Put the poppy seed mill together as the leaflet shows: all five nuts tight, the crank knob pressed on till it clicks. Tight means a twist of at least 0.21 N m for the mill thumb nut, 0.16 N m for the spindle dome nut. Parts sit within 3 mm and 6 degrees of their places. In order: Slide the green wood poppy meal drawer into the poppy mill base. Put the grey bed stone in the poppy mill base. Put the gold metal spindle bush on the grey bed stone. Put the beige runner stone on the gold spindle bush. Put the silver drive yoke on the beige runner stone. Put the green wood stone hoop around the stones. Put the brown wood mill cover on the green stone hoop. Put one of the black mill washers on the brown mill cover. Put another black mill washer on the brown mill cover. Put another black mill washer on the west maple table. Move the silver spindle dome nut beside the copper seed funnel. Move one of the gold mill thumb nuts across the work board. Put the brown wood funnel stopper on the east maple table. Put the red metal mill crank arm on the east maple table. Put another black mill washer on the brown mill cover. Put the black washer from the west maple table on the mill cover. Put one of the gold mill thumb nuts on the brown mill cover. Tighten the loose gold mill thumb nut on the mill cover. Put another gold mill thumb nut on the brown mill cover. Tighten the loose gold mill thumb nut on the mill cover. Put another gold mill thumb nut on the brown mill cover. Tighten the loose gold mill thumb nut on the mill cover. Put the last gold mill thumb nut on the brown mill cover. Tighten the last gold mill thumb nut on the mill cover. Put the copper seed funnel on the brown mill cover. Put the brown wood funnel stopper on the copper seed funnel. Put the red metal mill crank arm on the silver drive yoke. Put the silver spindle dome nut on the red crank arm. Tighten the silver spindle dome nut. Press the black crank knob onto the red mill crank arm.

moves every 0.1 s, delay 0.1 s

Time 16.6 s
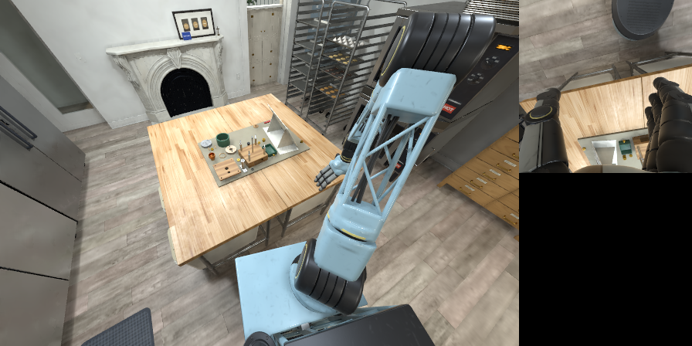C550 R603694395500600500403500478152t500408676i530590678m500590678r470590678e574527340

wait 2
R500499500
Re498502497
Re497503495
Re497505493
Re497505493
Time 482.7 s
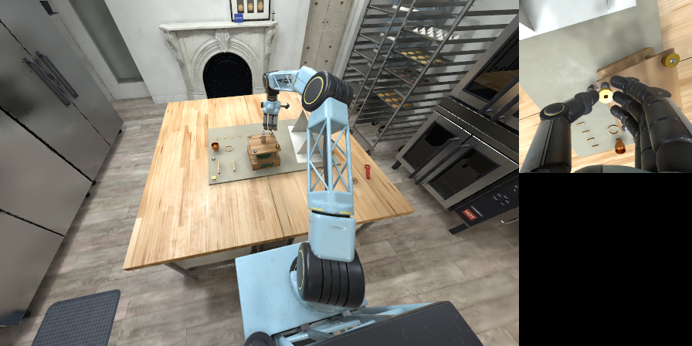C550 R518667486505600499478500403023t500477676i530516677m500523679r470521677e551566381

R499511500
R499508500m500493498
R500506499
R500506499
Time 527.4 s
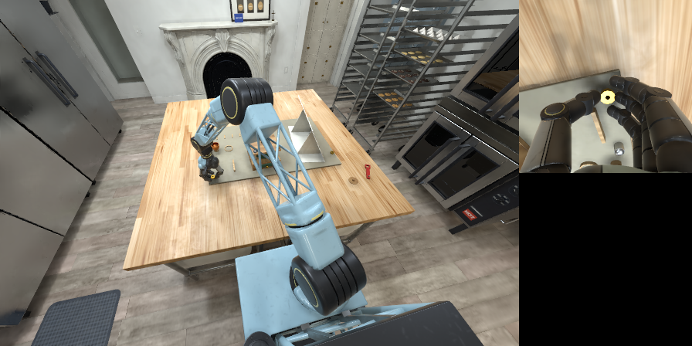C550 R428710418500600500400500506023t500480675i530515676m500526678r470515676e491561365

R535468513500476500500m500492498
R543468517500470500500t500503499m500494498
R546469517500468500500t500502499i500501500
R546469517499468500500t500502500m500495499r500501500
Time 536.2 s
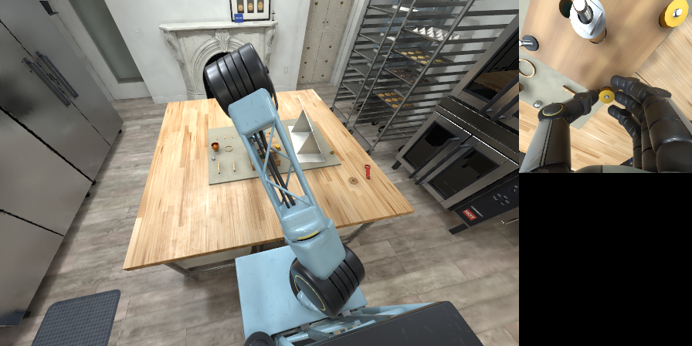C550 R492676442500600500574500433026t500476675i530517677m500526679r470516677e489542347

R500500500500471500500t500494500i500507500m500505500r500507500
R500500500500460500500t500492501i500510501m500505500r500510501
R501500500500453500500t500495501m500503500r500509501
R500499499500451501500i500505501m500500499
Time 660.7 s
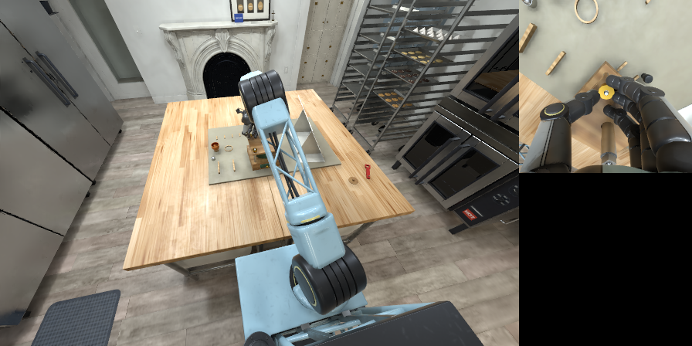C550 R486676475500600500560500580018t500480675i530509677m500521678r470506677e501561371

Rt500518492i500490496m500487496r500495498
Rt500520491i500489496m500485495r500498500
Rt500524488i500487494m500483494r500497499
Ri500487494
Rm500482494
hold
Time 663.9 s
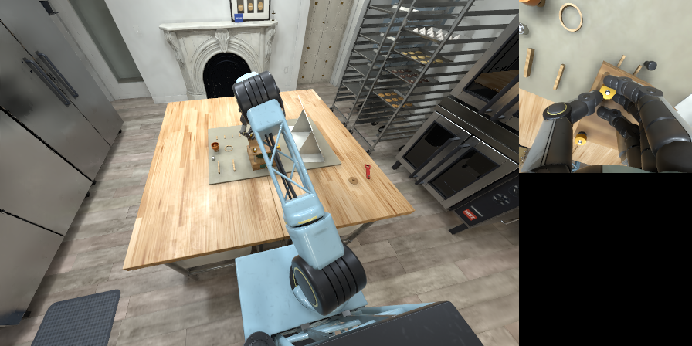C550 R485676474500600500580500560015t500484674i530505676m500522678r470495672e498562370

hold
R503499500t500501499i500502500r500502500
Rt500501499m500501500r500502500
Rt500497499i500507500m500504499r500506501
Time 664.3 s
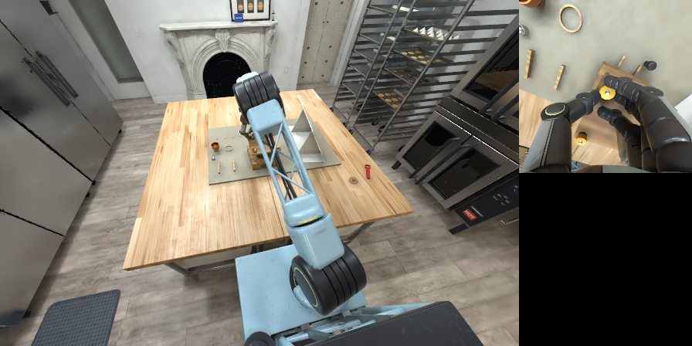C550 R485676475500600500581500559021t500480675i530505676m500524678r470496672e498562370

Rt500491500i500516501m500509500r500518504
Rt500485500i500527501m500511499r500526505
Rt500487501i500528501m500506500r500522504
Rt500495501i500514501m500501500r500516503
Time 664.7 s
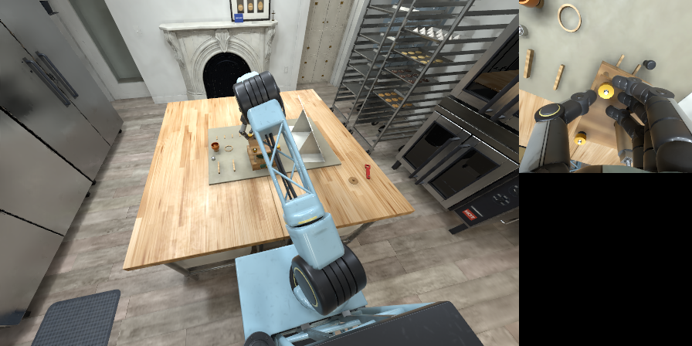C550 R486676475500600500581500559040t500470675i530524677m500533678r470516676e498562370

Rt500500501i500501501m500498500
Rt500503500i500495501m500497500
Rm500497500
Rt500502500m500497500r500501500
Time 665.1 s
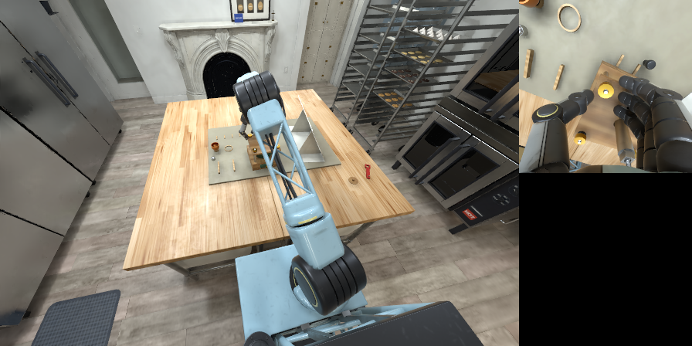C550 R486676475500600500581500559041t500468676i530530678m500532678r470527678e498562370

Rm500497500r500501500
R500496500
R500490500
R500485499
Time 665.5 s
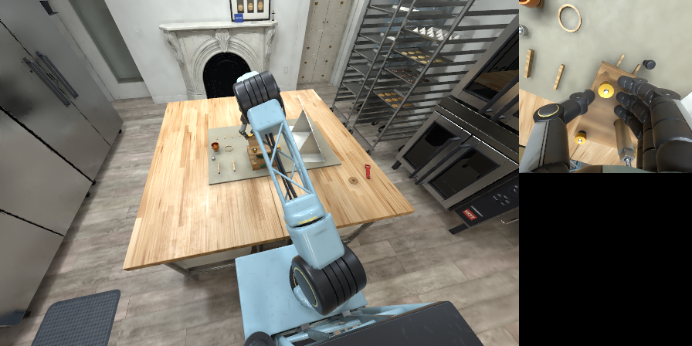C550 R486675475500600500581500559036t500469676i530529678m500529678r470528678e498562369

R500483499
R500487500
R500494500
R500499500
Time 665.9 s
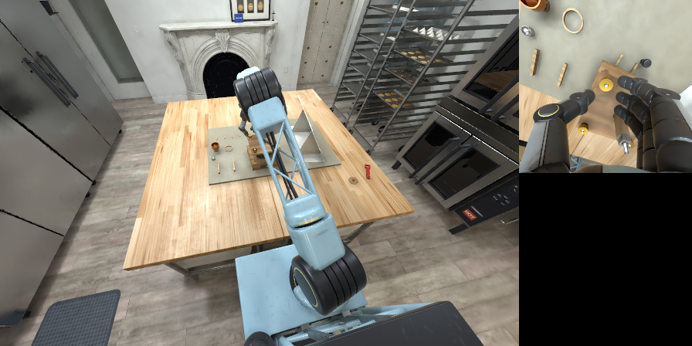C550 R486669475500600500581500559036t500469676i530529678m500529678r470528678e499559368

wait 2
Rt500497502i500505502m500503502r500505502
Rt500483506i500523505m500518505r500521504
Rt500460506i500554501m500538505r500558500
Rt500445499i500579484m500547500r500580484
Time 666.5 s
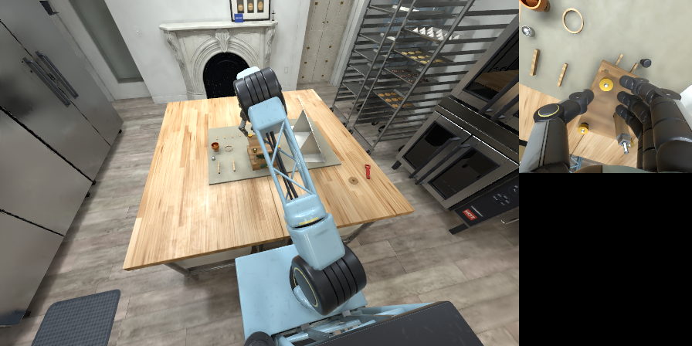C550 R486669475500600500581500559046t500465678i530536681m500534680r470535680e499559368

Rt500452494i500569475m500543495r500570476
Rt500472493
Rt500488496i500518488r500516488
Rr500506495
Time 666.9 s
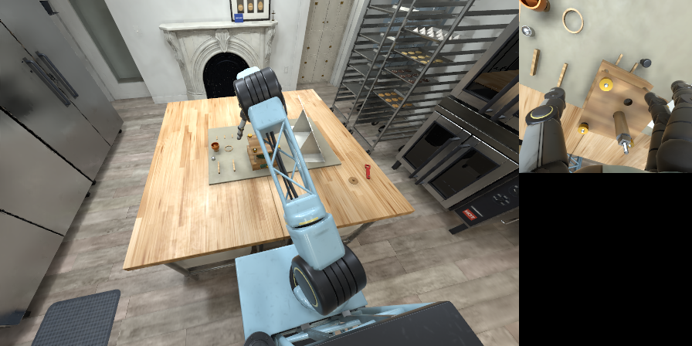C550 R486669475500600500581500559151t500412678i530617662m500586679r470619662e499559368

Ri500503497
R499497500t500502500i500501499m500497500
R498492500t500506500m500493500
R492489501501501501500t500509500m500491500
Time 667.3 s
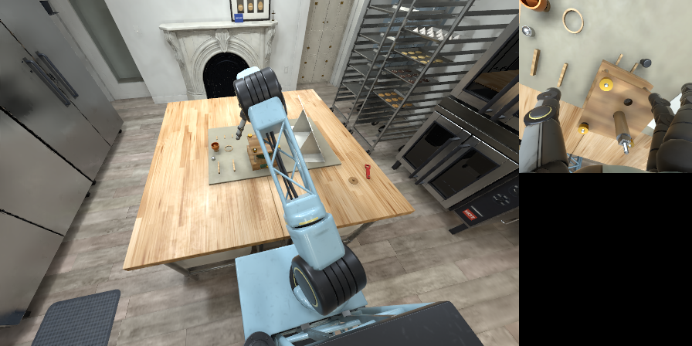C550 R486669475500600500581500559152t500409676i530624657m500589678r470624657e499559368

R482490502502502502500t500510499m500490499
R473495503502502502500t500509499m500490499
R467500504503502502500t500508499m500490499
R465504504503503502500t500507500m500490500
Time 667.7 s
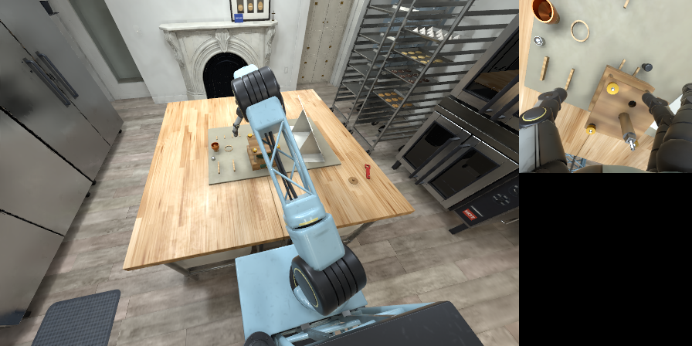C550 R479665476498600502582500557132t500420676i530625657m500575678r470625657e497559367

R465505504503503502500t500507500m500490500
R465507504504503502500t500507500m500489501
R465508505504503502500t500508499m500489500
R465508504504502502500t500508500m500489500
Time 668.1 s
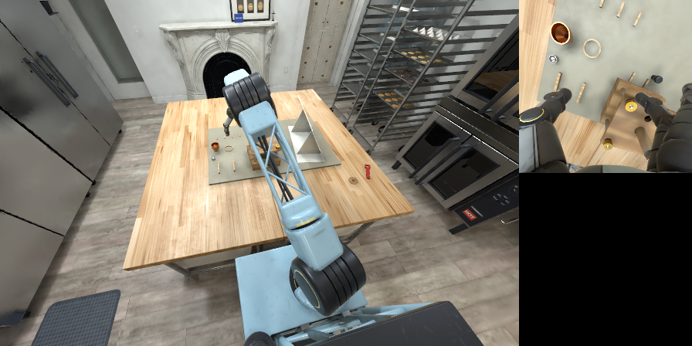C550 R464667477496600507585500553111t500429676i530625657m500563678r470625657e491562366

R465509504503502502500t500508500m500489500
R465509504503503503500t500508500m500495500
R465510504504503503500t500509500m500495500
R466511504504503502500t500510500m500496500
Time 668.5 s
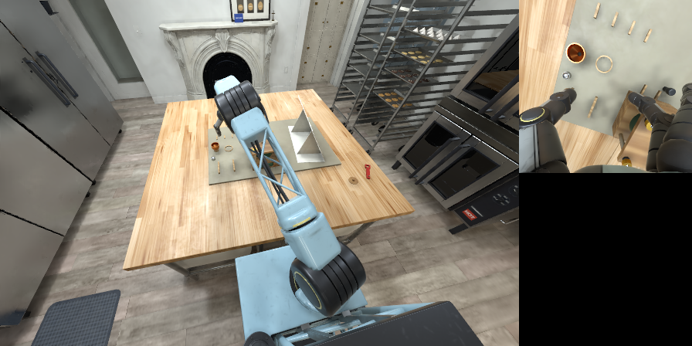C550 R449671479493599511587500550090t500437676i530625657m500551678r470625657e485568366

R466512504504502502500t500510500e481516498
R467515504504502502500t500509500
R468516504504503502500t500505500i500498502m500488499r500499501
R471520503503503502500t500500499i500500501m500499500r500499500
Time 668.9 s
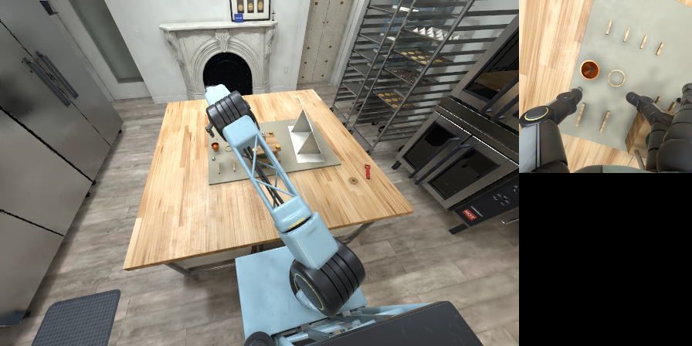C550 R434677482491598517588500547076t500448676i530625657m500547678r470625657e477576366

R474524503503502502500t500502500r500500499
R479526502r500501499
R487525501502501501500
R494521501i500502498
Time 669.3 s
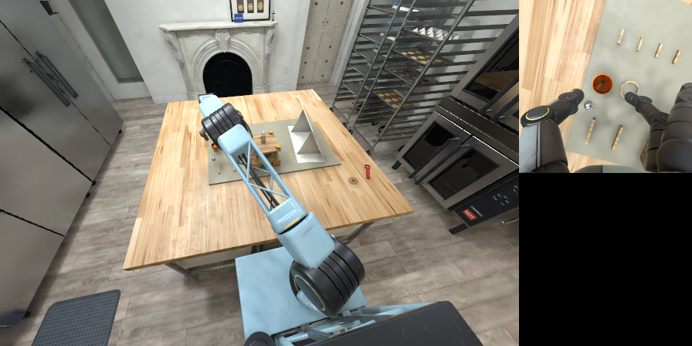C550 R423686483490597520590500544072t500450676i530623658m500545678r470624657e472585367

R498515501
R500509500
R500504500i500503497
hold
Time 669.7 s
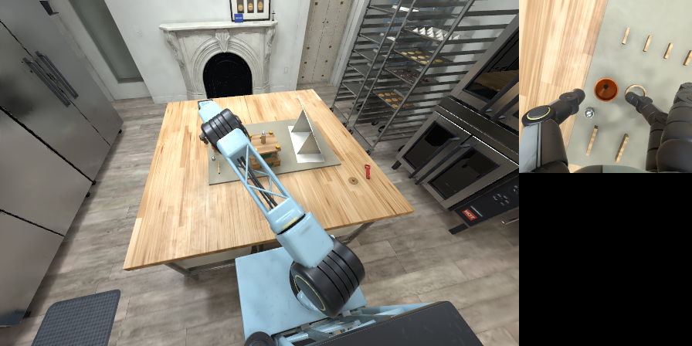C550 R421693483490597521590500544071t500451676i530623659m500546678r470625657e471589368

hold
hold
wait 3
R501509501
R501518502
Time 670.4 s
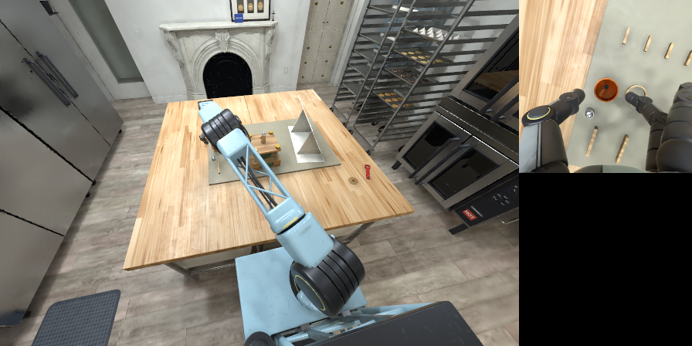C550 R421693483490597522590500544071t500451676i530622659m500546678r470625657e471589368

R501524501
R501522501
R501516500
R500510500
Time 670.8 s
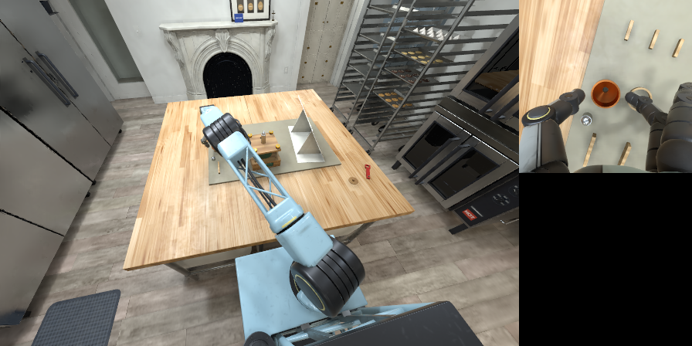C550 R421702484490597521590500544071t500451676i530622659m500546678r470625657e470595369

R500505500
R500502499
hold
hold
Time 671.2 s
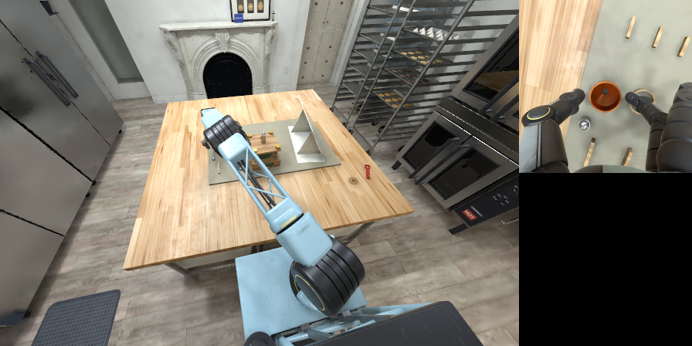C550 R422705484490597522590500544071t500451676i530622659m500546678r470625657e470596370

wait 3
Rt500504500i500502498m500497500
Rt500507500m500493500
Rt500510500m500490500
Rt500511500i500503497m500489500
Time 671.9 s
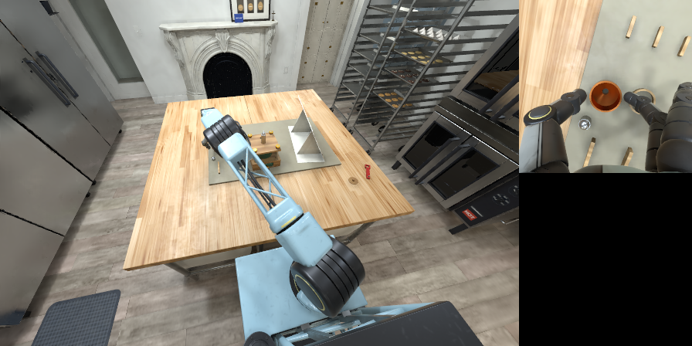C550 R421705484490597522590500544063t500455676i530621660m500542678r470625657e470596370

Rt500504499i500503498m500494499r500498501
Rt500508498i500499500m500488497r500494505
R500500500t500512497i500495504m500481495r500493506
Rt500513497i500492506m500480495r500492506
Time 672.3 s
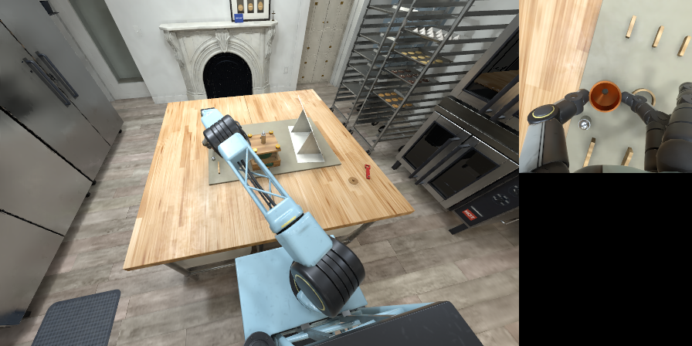C550 R421705484490597522590500544051t500461676i530621660m500535678r470621660e470596370

Rt500515497i500492506m500479495r500492506
Ri500492506r500492506
Ri500492505r500492505
Ri500492505r500492505
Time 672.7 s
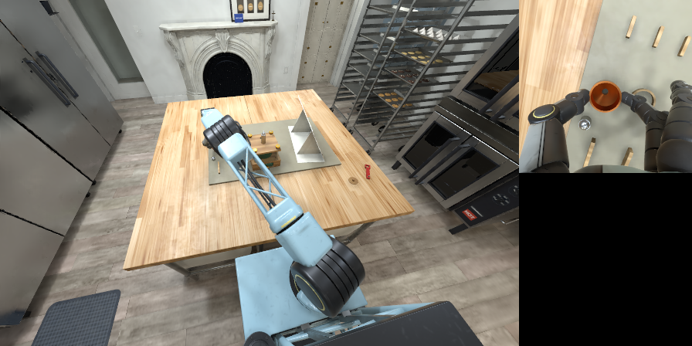C550 R421705484490597522590500544050t500462676i530612667m500535678r470612667e470596370

Ri500492505r500492505
R500496500i500492505r500492505
R500490500i500492504r500492504
R501484500r500493503
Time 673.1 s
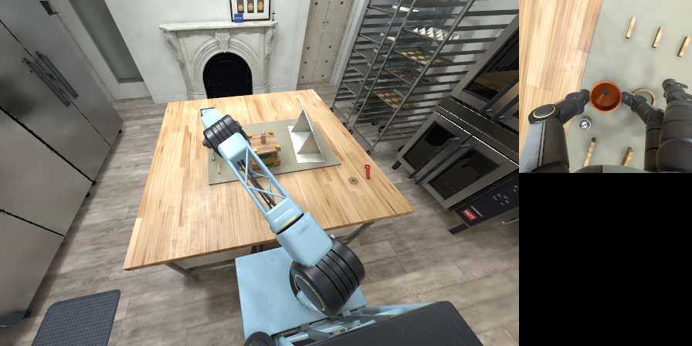C550 R421704484490597522590500544050t500463676i530602673m500535678r470602673e470596370

R501480500
R502471500i500497501r500497502
R506461499
R514454498500501500500
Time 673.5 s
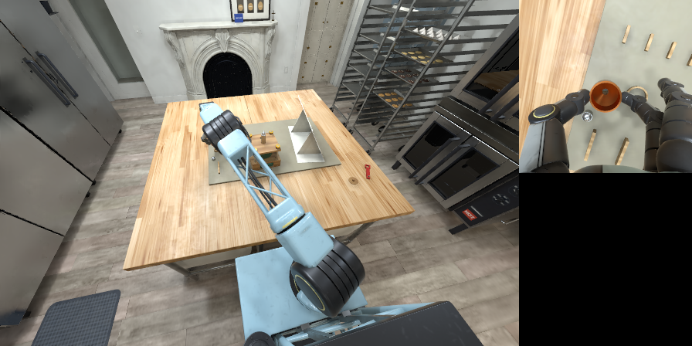C550 R422694484490597522590500544050t500463676i530596676m500535678r470596676e471591368

R522452498500502500500
R531456497500502500500
R539462496499502500500
R545469495499503500500
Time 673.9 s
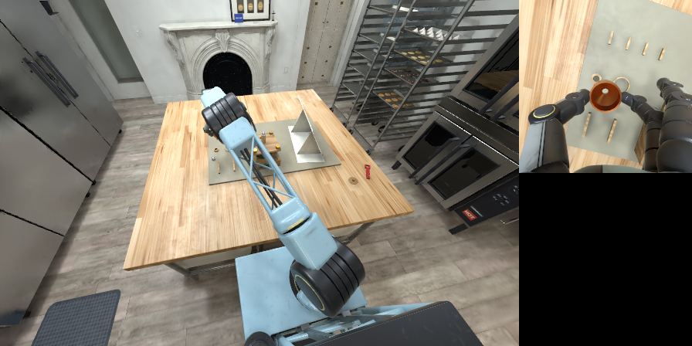C550 R433675483490597523591500541050t500463676i530595676m500535678r470595677e476575364

R549476495500503500500
R551481494500503499500
R552482494499503499500
R552483494499503500500e519475492
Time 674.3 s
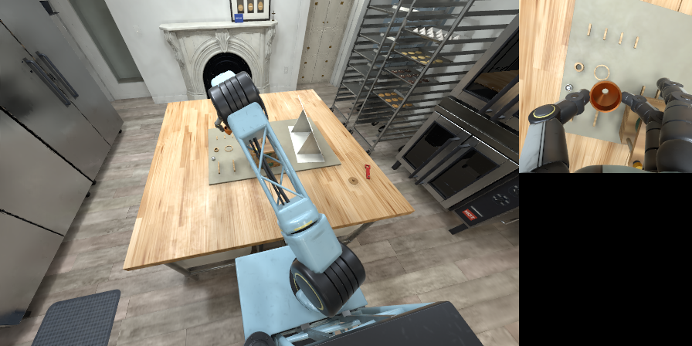C550 R453666480491597523593500537050t500463676i530595676m500535678r470595677e484559360

R553484494499503500500e520477492
R553485494500503499500
R553485494500503499500
R553487494499503499500
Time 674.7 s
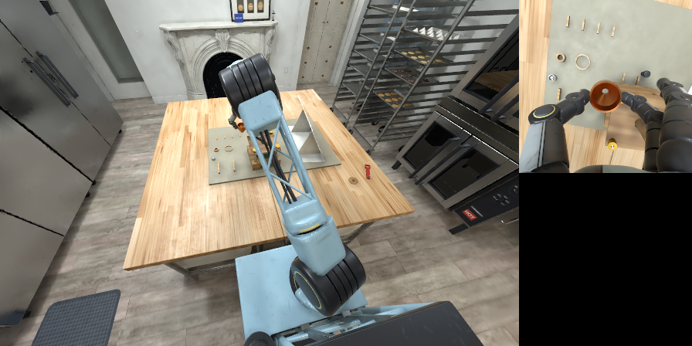C550 R476659478492597523594500533049t500463676i530595676m500535678r470595677e493549357

R553490494499503500500
R551500494499504500500
R546513495
R532522496500502499500
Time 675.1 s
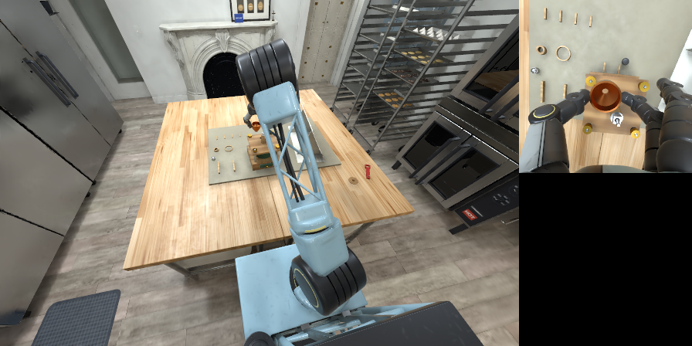C550 R497657475492597523596501529049t500463676i530595676m500535678r470595677e503541355

R516523498
R505517499
hold
R501501500
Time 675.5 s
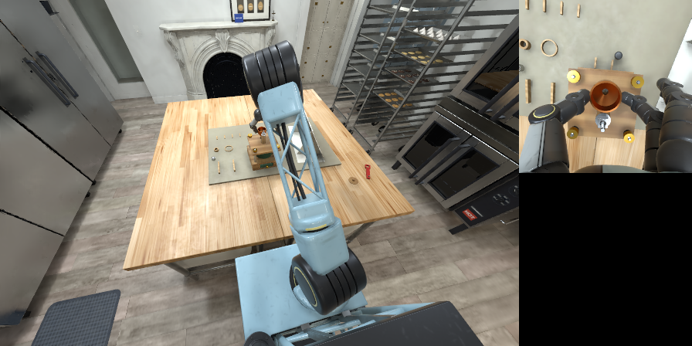C550 R504666474493597523596500528049t500463676i530595676m500535678r470595677e506543357

hold
hold
hold
hold
hold
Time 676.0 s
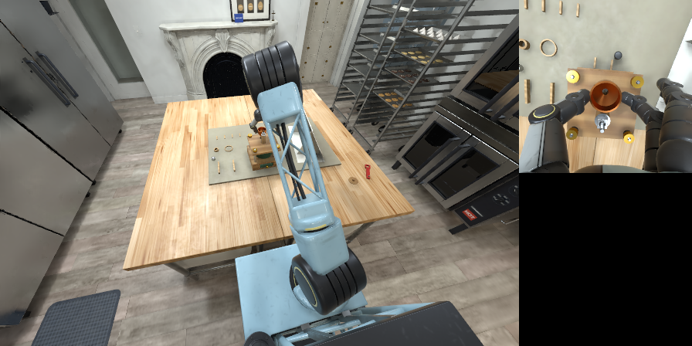C550 R504666474494597523596500527049t500463676i530595676m500535678r470595677e506543357

R499504499
R498508498
R498509498
R499506499
R500505500
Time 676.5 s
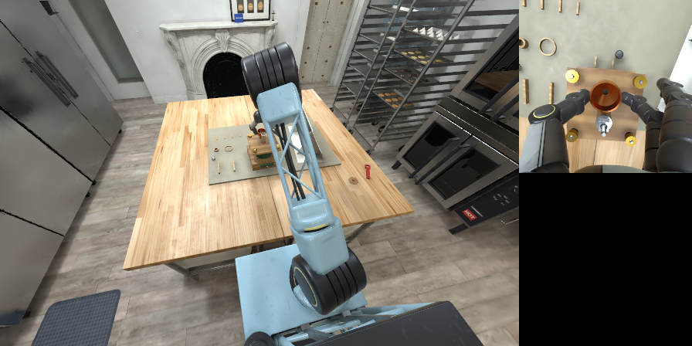C550 R503668473494597523596500528049t500463676i530595676m500535678r470595677e506544358

R501505500
R500504500
hold
hold
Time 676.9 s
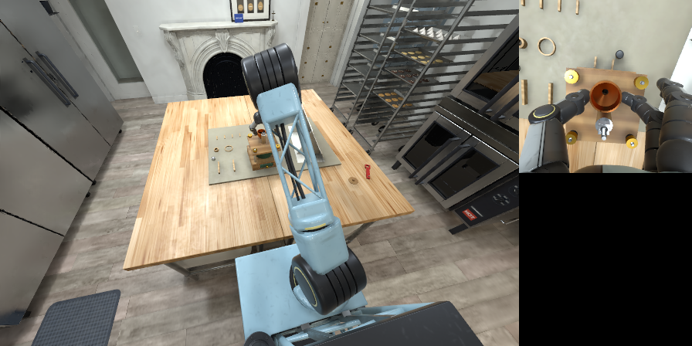C550 R503669474494597524596500528049t500463676i530595676m500535678r470595677e506544359

hold
hold
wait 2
R501501499
R501499499
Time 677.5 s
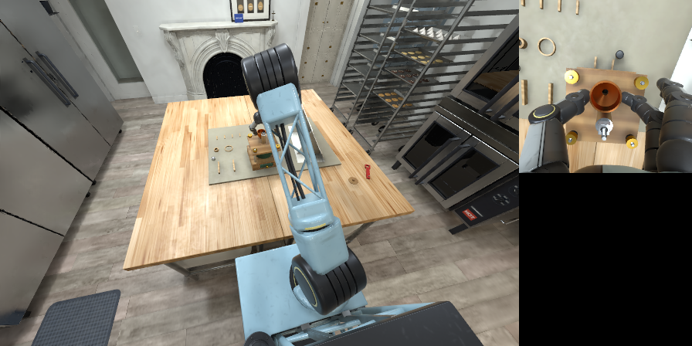C550 R503669474494597524596500528049t500463676i530595676m500535678r470595677e506544359

R501498500
R500498501
R500498502
hold
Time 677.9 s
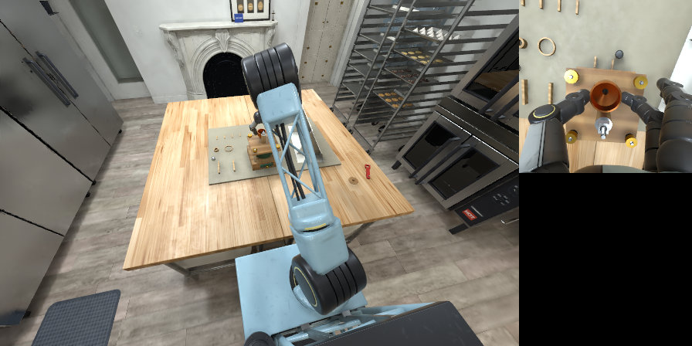C550 R503669474494597523596500527049t500463676i530595676m500535678r470595677e506544358

hold
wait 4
R500500499
R500502499
R500503499
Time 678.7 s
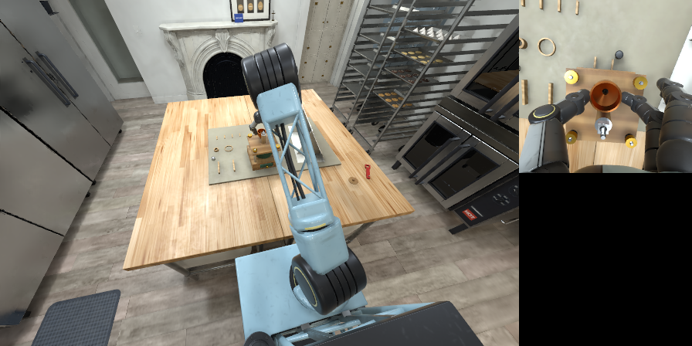C550 R504669474494597523596500527049t500463676i530595676m500535678r470595677e506544358

R500504500
hold
hold
hold
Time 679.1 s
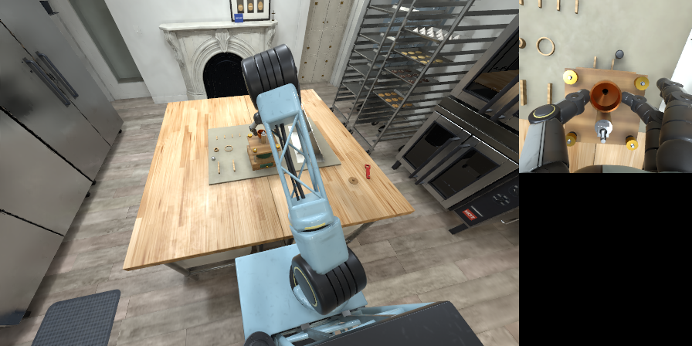C550 R503670474494597523596500527049t500463676i530595676m500535678r470595677e506545359

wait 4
R500501499
R500503499
R500504500
R501503500
hold
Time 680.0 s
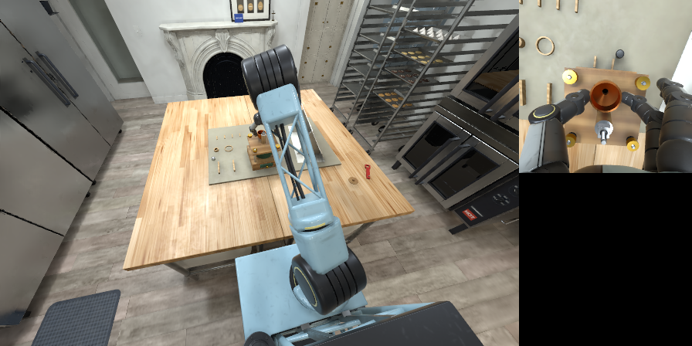C550 R503672474494597523596500527049t500463676i530595676m500535678r470595677e506545359

hold
R500501500
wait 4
Rt500507499m500489498
Rt500499500m500499500
Rm500501500
hold
